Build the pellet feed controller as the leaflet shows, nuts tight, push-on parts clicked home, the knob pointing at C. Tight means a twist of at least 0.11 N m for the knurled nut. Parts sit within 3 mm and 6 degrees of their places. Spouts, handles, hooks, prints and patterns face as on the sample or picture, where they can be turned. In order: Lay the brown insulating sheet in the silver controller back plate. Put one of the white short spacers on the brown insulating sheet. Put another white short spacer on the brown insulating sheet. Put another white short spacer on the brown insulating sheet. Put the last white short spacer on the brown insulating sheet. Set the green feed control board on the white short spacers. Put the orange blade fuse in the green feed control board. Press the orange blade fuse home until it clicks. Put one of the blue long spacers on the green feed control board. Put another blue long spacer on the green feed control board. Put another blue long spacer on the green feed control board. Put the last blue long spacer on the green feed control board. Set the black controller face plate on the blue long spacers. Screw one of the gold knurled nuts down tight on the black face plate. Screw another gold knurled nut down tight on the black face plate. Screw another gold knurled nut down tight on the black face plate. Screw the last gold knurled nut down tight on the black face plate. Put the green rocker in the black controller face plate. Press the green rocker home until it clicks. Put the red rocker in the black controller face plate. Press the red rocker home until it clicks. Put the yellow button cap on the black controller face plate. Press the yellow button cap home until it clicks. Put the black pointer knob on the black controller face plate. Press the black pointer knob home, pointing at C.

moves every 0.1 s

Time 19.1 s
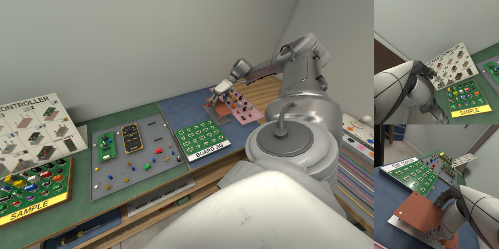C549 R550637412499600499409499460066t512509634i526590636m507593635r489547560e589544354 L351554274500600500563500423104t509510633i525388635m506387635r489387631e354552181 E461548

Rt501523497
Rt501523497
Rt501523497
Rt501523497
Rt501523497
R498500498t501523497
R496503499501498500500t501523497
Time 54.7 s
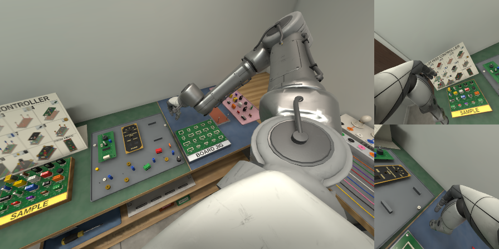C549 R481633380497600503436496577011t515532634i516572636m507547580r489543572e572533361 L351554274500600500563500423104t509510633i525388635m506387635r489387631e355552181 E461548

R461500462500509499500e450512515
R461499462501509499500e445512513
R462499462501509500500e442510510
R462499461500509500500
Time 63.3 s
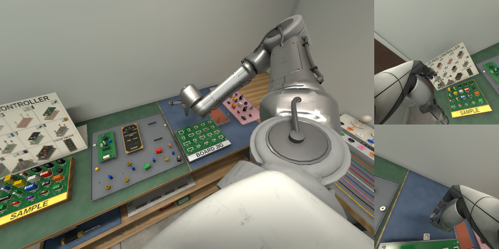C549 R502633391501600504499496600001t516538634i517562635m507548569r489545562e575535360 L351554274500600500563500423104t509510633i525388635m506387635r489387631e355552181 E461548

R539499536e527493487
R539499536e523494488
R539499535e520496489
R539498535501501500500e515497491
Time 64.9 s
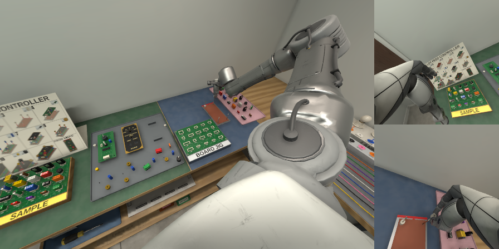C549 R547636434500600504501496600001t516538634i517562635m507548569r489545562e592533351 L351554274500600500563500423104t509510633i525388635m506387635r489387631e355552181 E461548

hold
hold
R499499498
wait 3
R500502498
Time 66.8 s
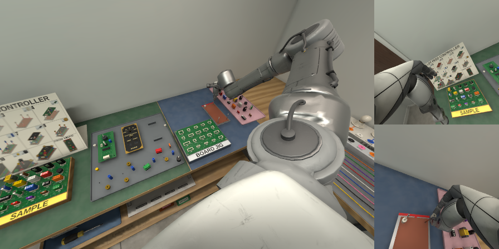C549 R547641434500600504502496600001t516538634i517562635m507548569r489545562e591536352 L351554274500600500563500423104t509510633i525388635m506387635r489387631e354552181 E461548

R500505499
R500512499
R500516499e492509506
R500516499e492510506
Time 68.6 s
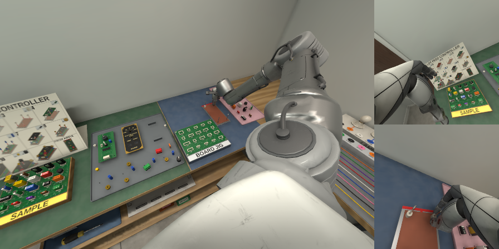C549 R547652434500600504502496600003t516536634i517563635m507548569r489545562e587543355 L351554274500600500563500423104t509510633i525388635m506387635r489387631e355553181 E461548

Rt500499500i500502500
hold
Ri499502500m500500501r500500501
Ri499502500m500500502r500499505
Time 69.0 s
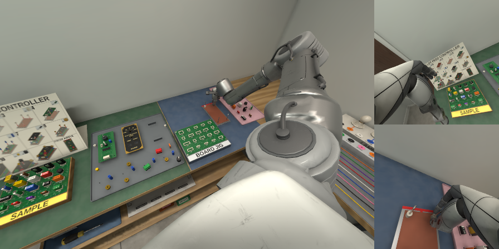C549 R547652434500600504502496600005t516535634i517565635m507548570r489545562e587543355 L351554274500600500563500423104t509510633i525388635m506387635r489387631e354553181 E461548

R500498498i499502500m500497505r500499506
R500493498m500498505r500499506
R500487499t500499500i500501500m500500504r500499504
R500478499m500500503r500499503
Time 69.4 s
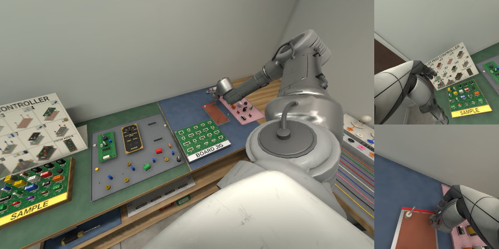C549 R547650434500600504502496600005t516535634i517567635m507546575r490544569e588541354 L351554274500600500563500423104t509510633i525388635m506387635r489387631e354552180 E461548

R499471498500498500500
R492465493500489500500m500500502
R484464488500479500500m500500502
R477475484500471500500m500500502
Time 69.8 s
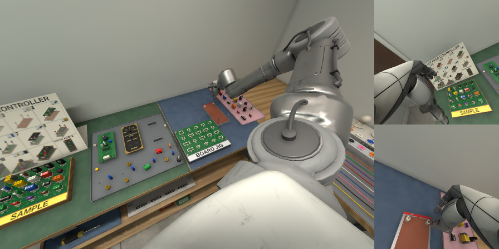C549 R543637431500600504486496599006t516534634i517567635m507546577r490543571e593533350 L351554274500600500563500423104t509510633i525388635m506387635r489387631e355553181 E461548

R473488482500466500500m499500502
R471497481500463501500m499501502
R471499481500463501500
R472500480499463501500m500501501
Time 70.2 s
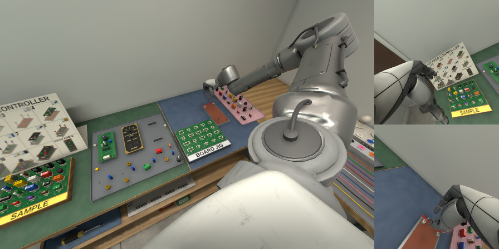C549 R531634424498600504439496579006t516534634i517567635m506547580r490543571e594532349 L351554274500600500563500423104t509510633i525388635m506387635r489387631e354553181 E461548

R472499480499463500500
R471499480499463500500e480503513
R471499480499463501500e478506514
R472501480499463500500e476510515
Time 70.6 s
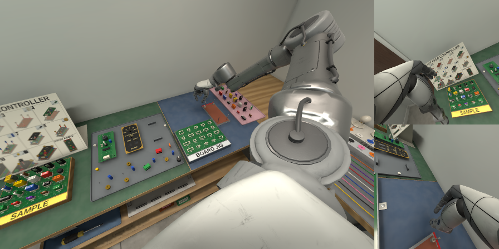C549 R519633416496600502407496536007t516534634i517567635m507547580r490543571e587531353 L351554274500600500563500423104t509510633i525388635m506387635r489387631e355552181 E461548

R470499481500463500500e474513516
R471501480499463500500e469513517
R471500480499463500500
R471500480499462500500
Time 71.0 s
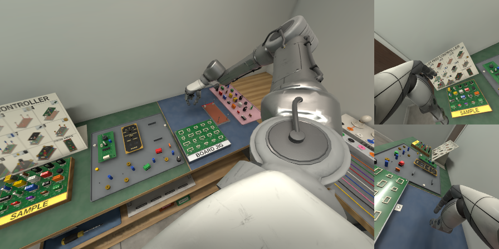C549 R506633408496600500402496482007t516534634i517567635m507547580r490543571e576535359 L351554274500600500563500423104t509510633i525388635m506387635r489387631e354552181 E461548

R471499480499463500500
R471499480499463499500
R470500480499463499500
R470500480499463499500
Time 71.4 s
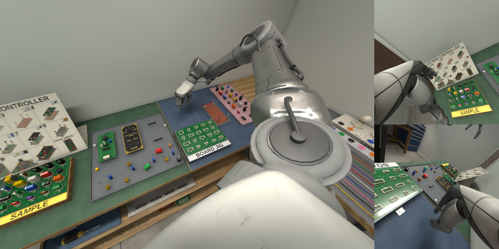C549 R494633400497600498426496433007t516534634i517567635m507547580r490543571e559539365 L351554274500600500563500423104t509510633i525388635m506387635r489387631e355552180 E461548

R470500480500463500500e450516508
R470499479500463500500e450516505
R471500479500463499500e447513502
R471500480500463499500e443511499
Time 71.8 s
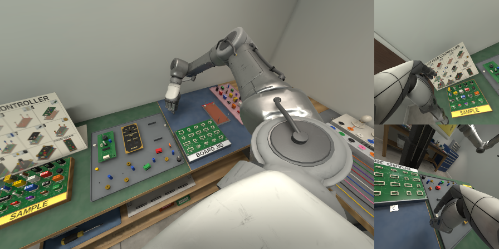C549 R482633392498600496472496404007t516534634i517567635m507547580r490543571e540544367 L351554274500600500563500423104t509510633i525388635m506387635r489387631e355552180 E461548

R471500480500463499500
R472507481500465499500
R475514482500468499500
R483519487500478499500
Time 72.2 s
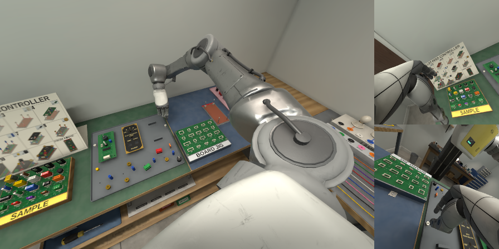C549 R470637384501600496524496403007t516534634i517567635m507547580r490543571e519548365 L351554274500600500563500423104t509510633i525388635m506387635r489387631e355552180 E461548

R492520493500489500500
R499513497
R502504499
R502499500501500500500
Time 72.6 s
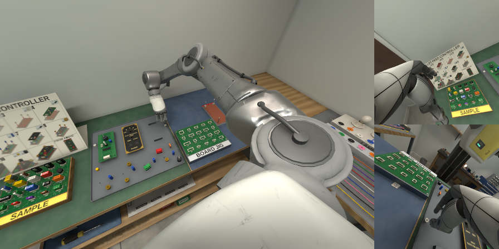C549 R467643383501600495533495406007t516534634i517567635m507547580r490543571e514553363 L351554274500600500563500423104t509510633i525388635m506387635r489387631e355552180 E461548

hold
R501501499
R502509499
R503516499
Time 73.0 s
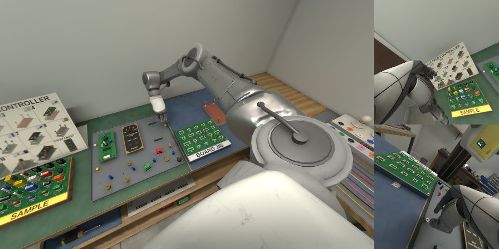C549 R468644383501600496533496406007t516534634i517567635m507547580r490543571e514554363 L351554274500600500563500423104t509510633i525388635m506387635r489387631e355552180 E461548

R503518499
R502515500
R502512499
R502508499
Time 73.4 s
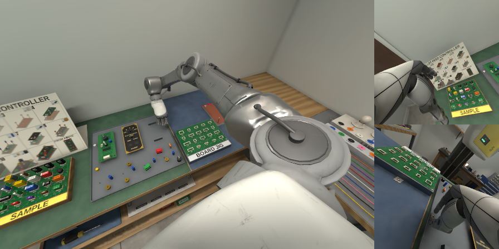C549 R468651383502600496533496406007t516534634i517567635m507547580r490543571e512560362 L351554274500600500563500423104t509510633i525388635m506387635r489387631e355552180 E461548

R501504499
hold
hold
hold
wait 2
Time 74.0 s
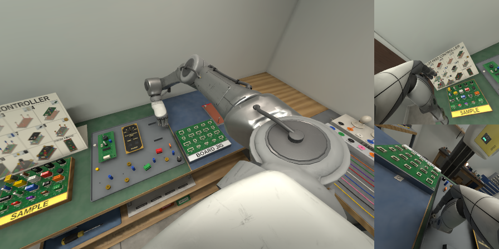C549 R468653383501600496533496406007t516534634i517567635m507547580r490543571e512561362 L351554274500600500563500423104t509510633i525388635m506387635r489387631e355552180 E461548

R503499499
hold
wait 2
Rt500502500i500497500
Rt500504500i500495500
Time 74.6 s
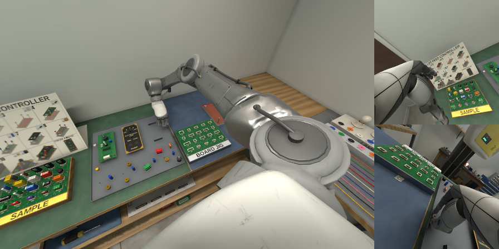C549 R468653383501600496533496406006t516534634i517567635m507547580r490543571e512561362 L351554274500600500563500423104t509510633i525388635m506387635r489387631e355552180 E461548

hold
Rt501503500i501495500
Rt500499500i500499500
Rt500504499i501495498m500500499r500500499
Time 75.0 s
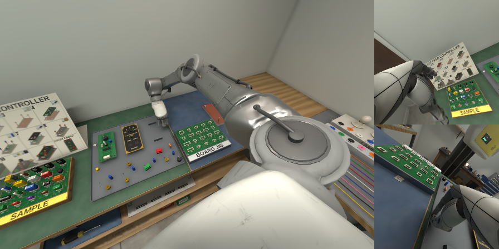C549 R468653383501600496533496406002t516537634i517563636m507547580r490543571e512561362 L351554274500600500563500423104t509510633i525388635m506387635r489387631e355552180 E461548

Rt500507498i501493497m500500496r500500497
Rt501507498i501494498
Rt501508498r500500497
Rt500506498i500496499m500500497r500500497
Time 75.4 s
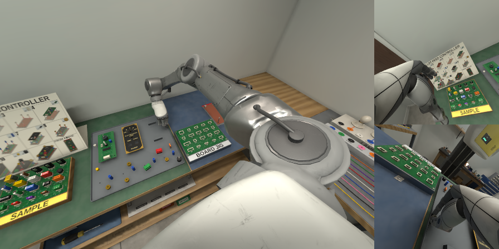C549 R468653383501600496533496406001t516537634i517561635m507547576r490543568e512561362 L351554274500600500563500423104t509510633i525388635m506387635r489387631e355552180 E461548

Rt500504499i500497499m500500497r500500497
Rt500503499m500500497r500501498
hold
R502496499
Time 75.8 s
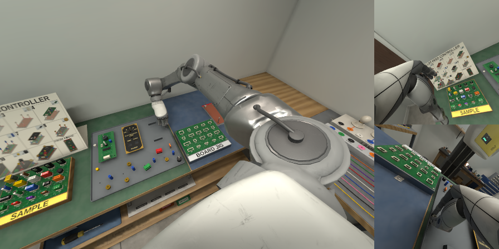C549 R468653383501600496533496406001t516537634i517562635m507547573r490544565e512561362 L351554274500600500563500423104t509510633i525388635m506387635r489387631e355552180 E461548

R502492499
R501486499
R501479499
R504471499
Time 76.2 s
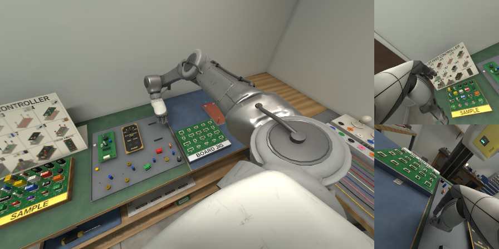C549 R468647383501600496533496406001t516537634i517562635m507547573r490544565e514556363 L351554274500600500563500423104t509510633i525388635m506387635r489387631e355552180 E461548

R509463499500501500500e510471505
R521464501500503500500
R537475503500506500500
R548487504499507500500t501505499
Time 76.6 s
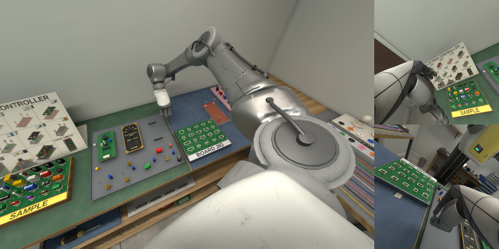C549 R477633384501600497529497404001t516537634i517562635m507547573r490544565e525541366 L351553274500600500563500423104t509510633i525388635m506387635r489387631e355552181 E461548

R553496504499508500500t501506499i501496499e545496505
R553499504499508500500t501505499m500500499r500501499e547499502
R552500504499508500500t500504499i500497499
R552500504499507499500r499500500
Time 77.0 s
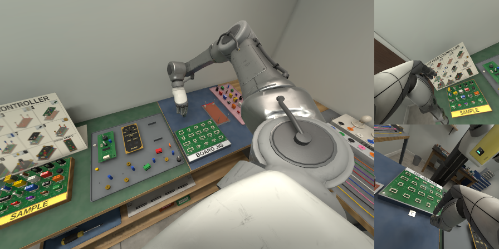C549 R499633386500600496518496402001t516538634i517562635m507548573r490545564e546539367 L351554274500600500563500423104t509510633i525388635m506387635r489387631e355552180 E461548

R551499504500507499500m500500501r500500501
R552499503500508500500
R552499504500508500500
R552499504500508499500
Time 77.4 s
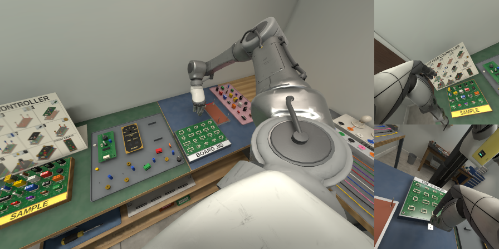C549 R521633388500600496506496400001t516537634i517562635m507548574r489545565e563537364 L351554274500600500563500423104t509510633i525388635m506387635r489387631e355552180 E461548

R551500504500508499500
R549499503500507500500
R545499503500506500500
R536502502500505500500
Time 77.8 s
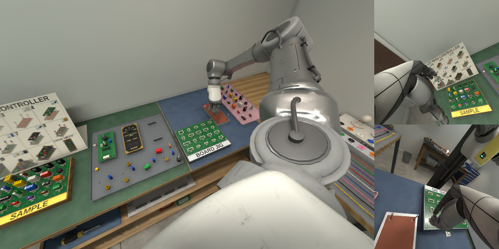C549 R542633390500600496496496400001t516537634i517562635m507548574r489545565e577536359 L351554274500600500563500423104t509510633i525388635m506387635r489387631e354552181 E461548

R526508501500504499500
R515508500500502499500
R506504500500501500500
R500500499
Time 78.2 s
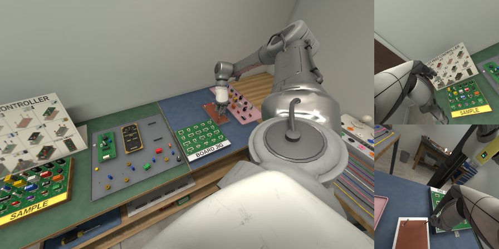C549 R549636390500600496492496400001t516537634i517562635m507548574r489545565e580537358 L351554274500600500563500423104t509510633i525388635m506387635r489387631e354552181 E461548

hold
hold
hold
hold
R499499498
